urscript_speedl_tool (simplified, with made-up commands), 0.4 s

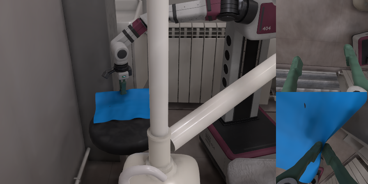R -107 852 1397, -1 100 3, -27 -3 96, 1. L 1200 697 1267, 0 100 0, -97 0 -23, 100. Camera 1446, -2 52 85, 100 4 0

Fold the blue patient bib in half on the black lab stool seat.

right: speedl(in_tool([0.016, -0.140, -0.004, 0.06, 0.01, -0.02]), a=5)
right: rq_move(254)
left: speedl(in_tool([0.000, 0.000, 0.000, 0.00, 0.00, 0.00]), a=5)
left: rq_move(0)
